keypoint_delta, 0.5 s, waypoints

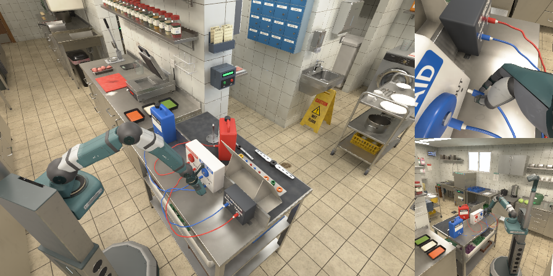R -20 1071 831, 14 74 65, 40 56 -72, 3, tips 16 34 125, 16 59 125, 6 45 63. Base. Camera 1138, 0 64 77, 100 -1 0

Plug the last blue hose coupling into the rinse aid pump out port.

R514496507486509492484503499t498511497i501489496m500500501 B500500500
